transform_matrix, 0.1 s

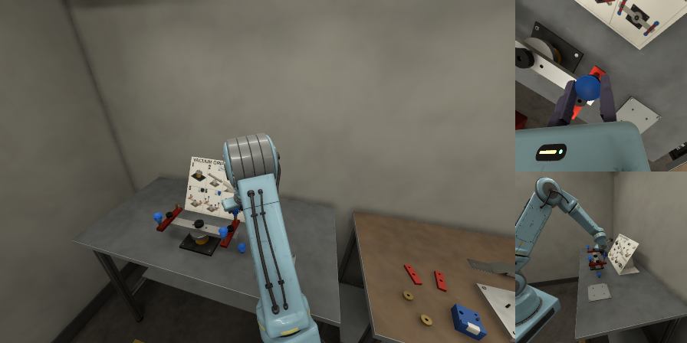R 590 -222 180, 44 -7 -89, -16 -99 0, 35. Base. Camera 11 129 747, 68 -54 -50, -62 -79 0
matrix: 0.881 -0.165 0.444 0.590 -0.149 -0.986 -0.070 -0.222 0.450 -0.004 -0.893 0.180; gripper: 0.035
base: 0.000 0.000 0.000

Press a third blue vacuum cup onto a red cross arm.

matrix: 0.880 -0.165 0.445 0.590 -0.150 -0.986 -0.070 -0.222 0.451 -0.005 -0.893 0.175
